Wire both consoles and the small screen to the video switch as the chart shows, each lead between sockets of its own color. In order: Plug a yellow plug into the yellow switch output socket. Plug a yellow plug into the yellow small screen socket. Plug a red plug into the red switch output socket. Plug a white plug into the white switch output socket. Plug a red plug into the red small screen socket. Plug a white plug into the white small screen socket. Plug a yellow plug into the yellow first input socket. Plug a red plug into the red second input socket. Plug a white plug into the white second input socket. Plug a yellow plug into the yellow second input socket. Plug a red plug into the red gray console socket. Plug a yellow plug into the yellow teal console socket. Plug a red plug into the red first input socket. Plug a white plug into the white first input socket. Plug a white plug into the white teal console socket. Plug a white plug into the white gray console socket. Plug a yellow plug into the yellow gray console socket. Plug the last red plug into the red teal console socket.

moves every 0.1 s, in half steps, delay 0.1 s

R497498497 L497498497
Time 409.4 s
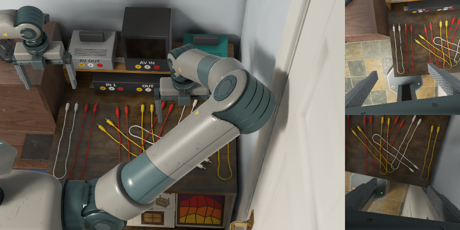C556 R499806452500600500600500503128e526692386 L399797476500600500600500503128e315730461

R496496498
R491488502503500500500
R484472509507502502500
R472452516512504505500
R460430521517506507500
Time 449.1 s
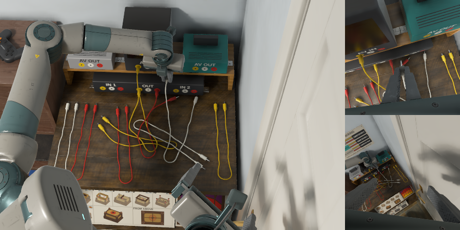C556 R517714349521569569574536442128e508699224 L483841519505596527599500483011e400758485

L396558532500486500500e425526502
L430596513500486500500
L462616499501488502500
L485626489501490502500
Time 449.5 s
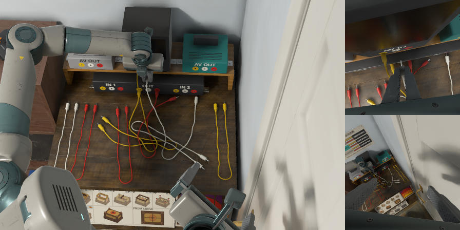C556 R517714349521569569574536442128e508699224 L467852524503596527600499490011e386762486

L497620487501492502500
L499598490502494499500
L499572493502496499500
L497542500
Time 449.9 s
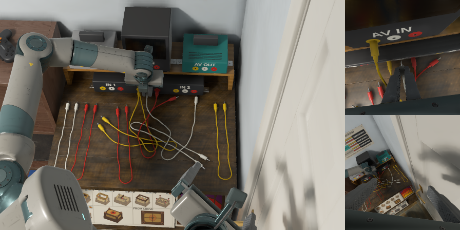C556 R517714350521569569574536442128e508699224 L466871523501596528600501495011e389772486

L497518503
L498504507
L499498508
L502498511
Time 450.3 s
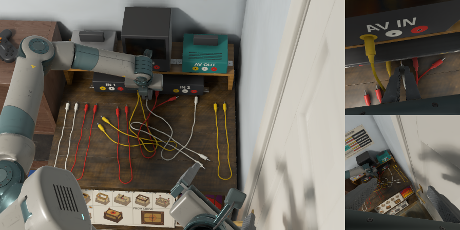C556 R517714349521569569574536442128e508699224 L466875524501596528600500496011e390775486

L501498513
hold
L498498507
hold
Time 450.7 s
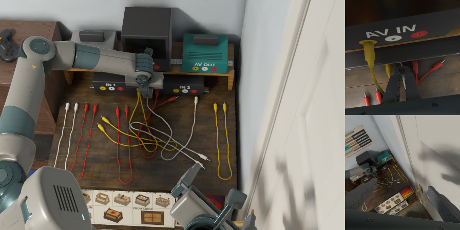C556 R517714349521569569574536442128e508699224 L466875525501596527600500495011e390775486

hold
L499498514
L498498523
L500498527
L499498530
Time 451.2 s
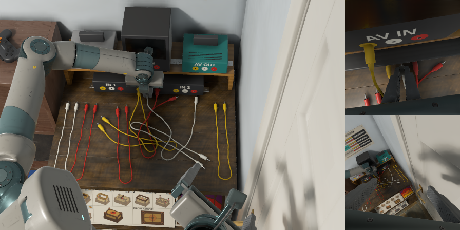C556 R517714349521569569574536442128e508699224 L466875526501596527600500496011e391775486

hold
hold
L498498507
L497498497
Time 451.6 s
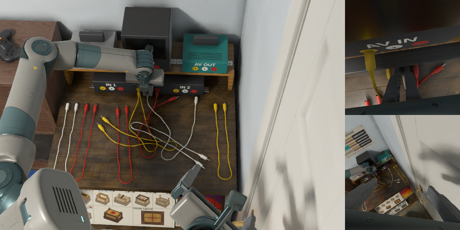C556 R517714349521569570574536442128e508699224 L466875527501597526600501496011e392776486

hold
hold
L497498497
L497498497
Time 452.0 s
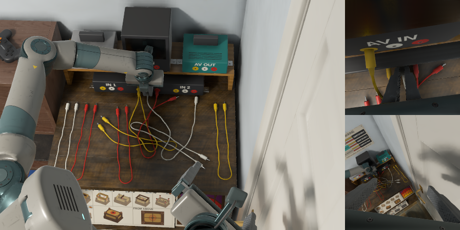C556 R517714350521569569573536442128e508699224 L466875527501596528600500496011e391775486

hold
hold
L499498498500500500510
L499498498500500500509
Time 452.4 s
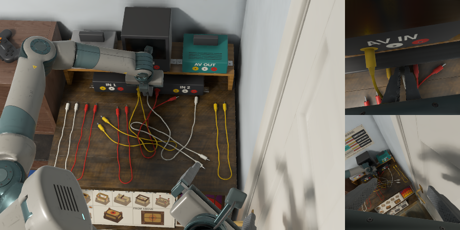C556 R517714350521569569574536442128e508699224 L466875527501596528600500496012e391775486

hold
L500498500
hold
hold
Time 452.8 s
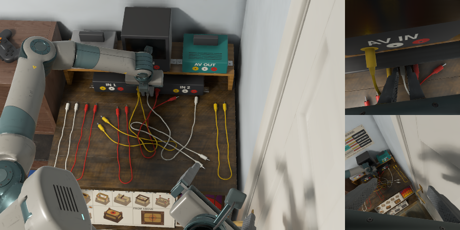C556 R517714349521569569574536442128e508699224 L466875527501596528600500496020e391775486

hold
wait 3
L498474491500500500497
L498450486500504500500
Re501496502 L497424479500520500500e474454501
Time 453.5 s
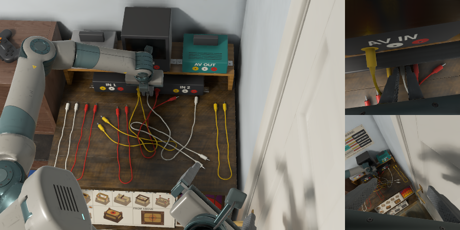C556 R517714350521569569574536442128e508699224 L466873527501596528600500495017e391775486

L498410473500540503500
L497394469501560504500
L498386464502576506500
L508386467504584507500
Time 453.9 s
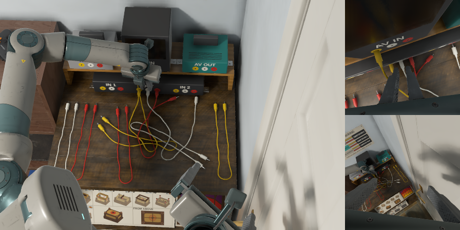C556 R517714349521569569574536442128e508699224 L466858523507596528596502472017e385767486

L523400469505586506500
L554426480505588506500
L580462491505586506500
L599514504505576503500e575510507
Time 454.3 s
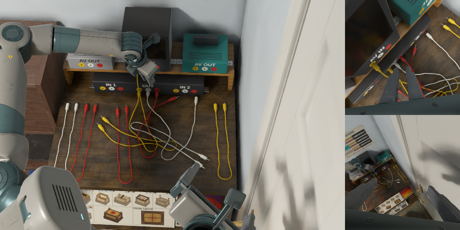C556 R517714349521569569574535442128e508699224 L471843518516595525571506430017e378759485

L601562513504560502500
L578596517503538500500
L555606518
L532592515
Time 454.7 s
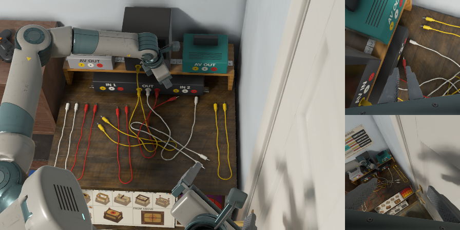C556 R517714350521569569573536442128e508699224 L487853521522596520544508411017e391763486

L518570511
L508542506
hold
hold
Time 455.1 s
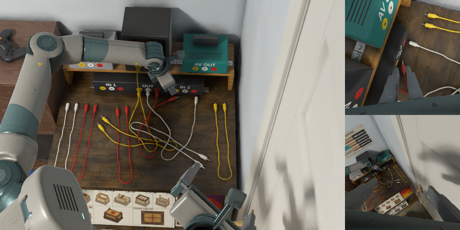C556 R517714349521569569574536442128e508699224 L490864523523595520543508410017e398771486

hold
hold
L497516500
L496536501
L496556501
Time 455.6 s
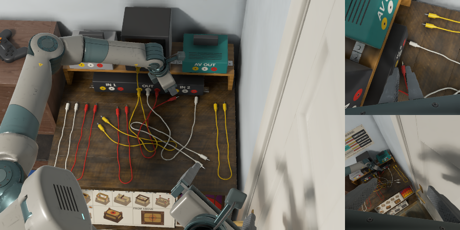C556 R517714349521569569574536442128e508699224 L490865523523595520543509410017e398772486

L497564503
L497560503
L497548503
L497530500
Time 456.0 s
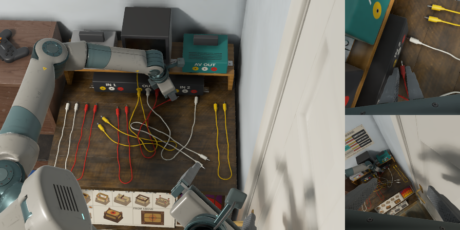C556 R517714349521569569574536442128e508699224 L490876523523595520543508410017e400779485

L497512500
hold
hold
L499498498500500500483
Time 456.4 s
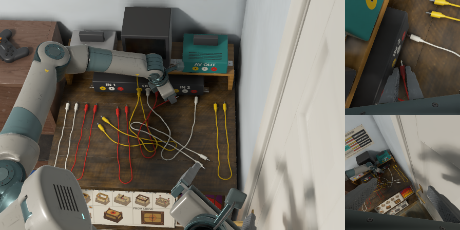C556 R517714349521569569574536442128e508699224 L489879524523595520543509410017e400780485

hold
hold
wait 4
L493478492e497480503
L487454488500494500500e481466503
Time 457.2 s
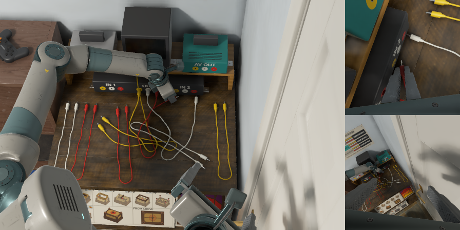C556 R517714349521569569574536442128e508699224 L489879524523595520543508410011e400780485

L480424483499478498500e476450505
L476408478497458497500
L475394477497438497500
L472386474496424495500
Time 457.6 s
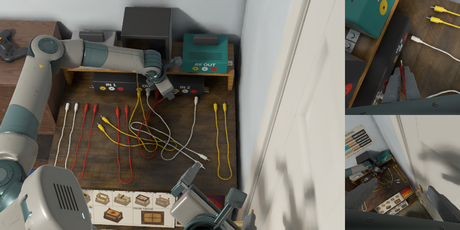C556 R517714349521569569574536442128e508699224 L487869521522595522552508415011e396773486

L471382475496416495500
L469384477496412493500
L463402497498410494500
L459428523498412494500
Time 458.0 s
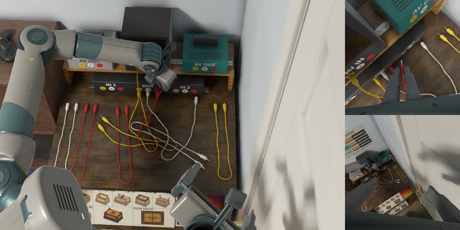C556 R517714349521569569574536442128e508699224 L483851517514595528584504447011e393763486

L458476547499426496500
L465516560499444496500e514510501
L475540556500466497500e517518501
L487538546e517518501
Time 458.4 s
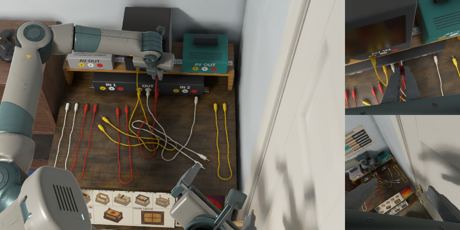C556 R517714349521569569574536442128e508699224 L476845524502595531600501491011e394760486

L496524530e511518501
L499508517e508510501
L499500511
L501498510
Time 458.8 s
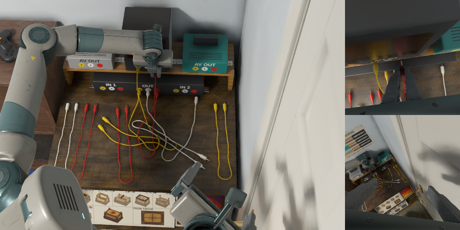C556 R517714350521569569574536442128e508699224 L475849530501595531600500495011e395762486

L499498511
L501498513
hold
hold
